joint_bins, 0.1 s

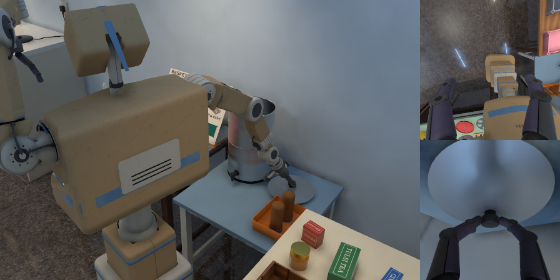R joints 9 65 -103 47 -11 -13 116, -26 -778 43, -19 -54 -82, 94 -34 0, 26, tips 0 -21 145, 0 22 146. L joints 162 -5 -147 75 -58 82 -114, 378 156 660, 0 0 -100, 0 -100 0, 126, tips 0 75 146, 0 -74 147. Torso joints 494. Base. Camera -886 450 1145, 65 -56 -51, -65 -76 0

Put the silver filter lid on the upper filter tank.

129 132 128 134 128 126 127 23 128 128 128 128 128 128 128 128 128 128 128 128 128 255 128 128 128 128 128 128 128 128 128 128
